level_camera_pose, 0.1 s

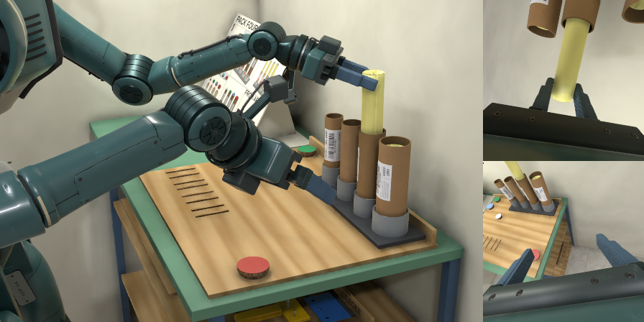R 58 394 868, 55 64 54, 70 -1 -71, 110. L 229 368 1250, 91 30 -29, 31 0 95, 35. Base. Camera 656, -1 38 92, 100 3 0
R515599467555564554570499429110 L557592563591530471531500595035 B500500500

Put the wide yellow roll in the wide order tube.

R514599467 L557602563591531471531500595031
